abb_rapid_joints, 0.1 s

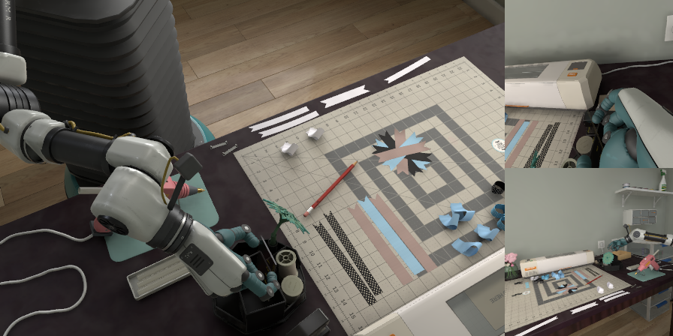R joints 21 52 83 54 -44 59, 598 -530 897, 56 51 -65, 67 -74 -2, 28, tips 15 18 107, 16 77 108, 6 45 62, -10 43 56, -22 42 51. Torso joints 278. Camera 660 -802 1532, -17 55 -82, 96 29 0
MoveAbsJ [21.2,52.0,83.4,54.0,-43.8,59.2], vmax, fine, tool0;
g_MoveTo 27.9;
Set_thumb [15.2,18.0,107.2];
Set_index [16.2,77.0,108.0];
Set_middle [6.4,44.8,62.4];
Set_ring [-10.1,43.3,55.7];
Set_little [-22.1,42.2,50.9];
Set_torso [278.0];

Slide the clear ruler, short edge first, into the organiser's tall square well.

MoveAbsJ [21.0,51.2,82.4,54.0,-43.0,58.2], vmax, fine, tool0;
g_MoveTo 12.9;
Set_thumb [14.9,26.5,104.3];
Set_index [18.0,66.6,104.8];
Set_ring [-10.3,43.5,55.5];
Set_little [-21.7,42.3,51.0];
